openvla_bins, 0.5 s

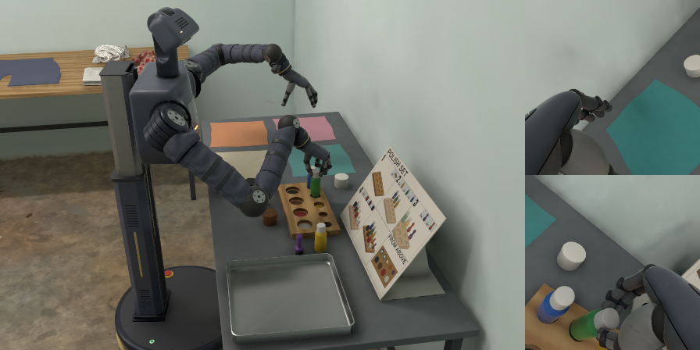R 189 -8 1895, 1 86 50, 99 -8 12, 18, tips 15 28 124, 24 62 125, 6 60 125, -10 43 56, -22 42 51. L 142 -278 2116, 1 86 51, -100 -4 8, 96, tips 15 12 123, 21 -106 124, 4 -106 125, -13 -107 122, -28 -104 102. Base. Camera 1070, -1 -86 -50

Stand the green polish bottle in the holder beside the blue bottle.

129 136 132 128 128 128 8 128 128 128 128 128 128 128 128 128 128 128 128 128 128 128 128 128 128 128 128 128 255 128 128 128 128 128 128 128 128 128 128 128 128 128 128 128 128 128 128
